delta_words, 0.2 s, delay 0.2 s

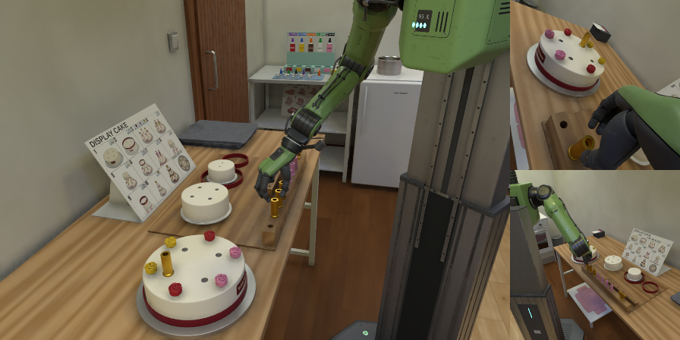R 42 547 951, 0 100 0, -92 0 -39, 31, tips 15 24 124, 24 71 125, 6 70 125, -10 40 66. Base. Camera 676, -1 44 90, 100 3 0

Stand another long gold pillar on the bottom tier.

R down 22 tipaway 0 close 11t500505500i500496500m500493500r500500500
